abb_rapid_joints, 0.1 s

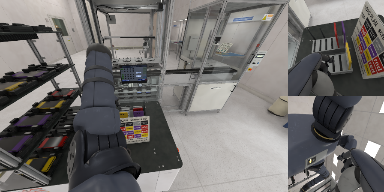R joints 27 82 -47 132 6 77 36, 226 -143 354, -14 98 -15, -59 4 80, 70, tips 15 -12 123, 15 101 125, 6 43 74, -10 40 66, -21 39 60. L joints -32 125 -71 77 40 70 75, 190 649 154, -32 -31 -89, -95 17 28, 71, tips 15 12 123, 15 -105 124, 7 -44 74, -10 -40 66, -22 -39 59. Torso joints 763. Base. Head 57 34. Camera 97 75 642, 45 69 -57, 84 -54 0
T_ROB_R: MoveAbsJ [27.5,81.9,-47.1,131.8,6.1,76.8,36.2], vmax, fine, tool0;
T_ROB_R: g_MoveTo 69.7;
T_ROB_R: Set_thumb [15.0,-12.4,122.9];
T_ROB_R: Set_index [15.0,101.3,125.1];
T_ROB_R: Set_middle [6.4,43.2,73.9];
T_ROB_R: Set_ring [-9.8,40.4,66.0];
T_ROB_R: Set_little [-21.0,38.8,59.8];
T_ROB_L: MoveAbsJ [-32.0,124.7,-70.8,76.6,39.8,69.8,75.2], vmax, fine, tool0;
T_ROB_L: g_MoveTo 71.3;
T_ROB_L: Set_thumb [15.4,11.8,122.7];
T_ROB_L: Set_index [15.2,-105.3,123.8];
T_ROB_L: Set_middle [6.5,-43.6,74.1];
T_ROB_L: Set_ring [-10.2,-40.1,65.9];
T_ROB_L: Set_little [-21.6,-38.7,59.3];
Set_torso [762.8];
Set_base [0.0,0.0,0.0];
Set_head [57.3,34.4];

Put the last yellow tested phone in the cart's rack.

T_ROB_R: g_MoveTo 69.5;
T_ROB_R: Set_thumb [14.9,-12.6,123.6];
T_ROB_R: Set_index [15.0,105.5,123.4];
T_ROB_R: Set_middle [6.4,43.2,74.0];
T_ROB_R: Set_ring [-9.9,40.5,66.0];
T_ROB_R: Set_little [-20.8,38.8,59.8];
T_ROB_L: MoveAbsJ [-33.8,123.8,-66.3,70.6,36.9,80.4,78.3], vmax, fine, tool0;
T_ROB_L: Set_thumb [15.4,11.9,122.7];
T_ROB_L: Set_index [15.2,-104.7,123.8];
T_ROB_L: Set_middle [6.5,-43.7,73.9];
T_ROB_L: Set_ring [-10.4,-40.3,65.5];
T_ROB_L: Set_little [-21.4,-38.7,59.4];
